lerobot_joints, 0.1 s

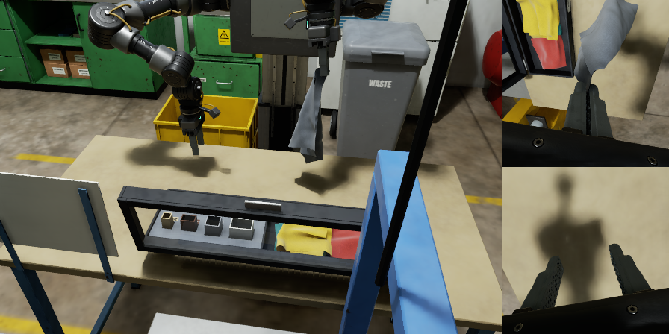R joints 88 41 -122 128 -57 -22 80, 376 -252 101, 4 10 -99, 100 -2 4, 55. L joints 138 12 -112 128 -66 22 96, 421 134 411, 22 15 -96, -95 28 -17, 2. Torso joints 889. Base. Camera 1513 84 884, -80 -11 -60, -14 99 0
{"right_j1.pos": 88.4, "right_j2.pos": 41.5, "right_j3.pos": -122.3, "right_j4.pos": 127.8, "right_j5.pos": -56.6, "right_j6.pos": -22.3, "right_j7.pos": 80.3, "right_grip.pos": 50, "left_j1.pos": 138.2, "left_j2.pos": 11.7, "left_j3.pos": -112.3, "left_j4.pos": 128.4, "left_j5.pos": -66.0, "left_j6.pos": 22.4, "left_j7.pos": 95.9, "left_grip.pos": 2, "t1.pos": 888.9, "forward.pos": 0.0, "left.pos": 0.0, "turn_left.pos": 0.0}

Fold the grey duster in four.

{"right_j1.pos": 87.7, "right_j2.pos": 43.7, "right_j3.pos": -121.0, "right_j4.pos": 127.6, "right_j5.pos": -54.0, "right_j6.pos": -20.6, "right_j7.pos": 77.1, "right_grip.pos": 50, "left_j1.pos": 138.1, "left_j2.pos": 12.9, "left_j3.pos": -111.9, "left_j4.pos": 129.5, "left_j5.pos": -65.5, "left_j6.pos": 20.7, "left_j7.pos": 89.4, "left_grip.pos": 0, "t1.pos": 888.8, "forward.pos": 0.0, "left.pos": 0.0, "turn_left.pos": 0.0}
